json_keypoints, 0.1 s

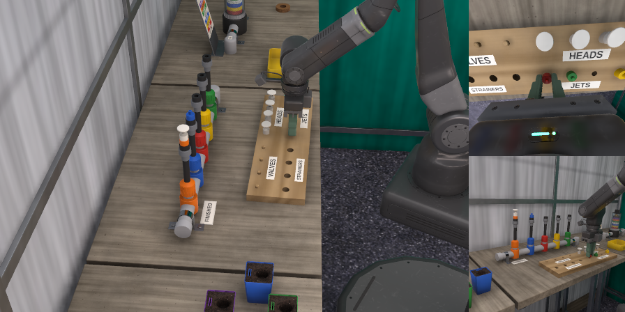R 441 112 42, 0 -1 -100, 45 -89 1, 18. Base. Camera -189 1369 1063, 43 -66 -62, -84 -53 -1
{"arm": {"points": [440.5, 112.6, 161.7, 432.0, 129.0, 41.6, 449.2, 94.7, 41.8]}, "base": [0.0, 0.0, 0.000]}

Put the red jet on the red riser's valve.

{"arm": {"points": [448.7, 123.9, 192.4, 441.8, 137.8, 72.3, 456.4, 108.7, 72.5]}}
